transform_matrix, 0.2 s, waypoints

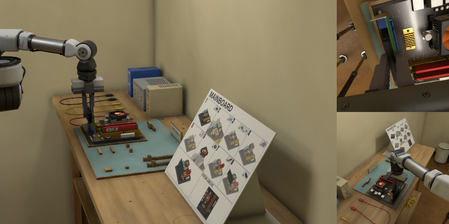R 540 199 99, 0 0 -100, 100 0 0, 12. Camera 226 -1751 728, 29 91 -31, 95 -30 0
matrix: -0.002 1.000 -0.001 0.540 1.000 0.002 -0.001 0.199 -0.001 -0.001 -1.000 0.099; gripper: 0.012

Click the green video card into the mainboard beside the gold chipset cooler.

matrix: -0.001 1.000 0.000 0.540 1.000 0.001 -0.002 0.199 -0.002 0.000 -1.000 0.094; gripper: 0.000
